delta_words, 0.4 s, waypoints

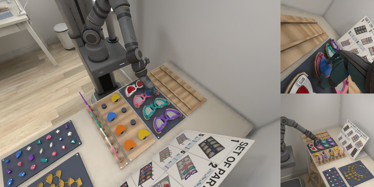R 40 590 423, 0 100 0, 60 0 -80, 22, tips 15 15 91, 14 61 92, 5 38 53. Base. Camera 1434, -1 82 57, 100 2 0

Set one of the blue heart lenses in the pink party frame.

R down 5 near 1 open 2t500498500i500502500m500500501 B500500500
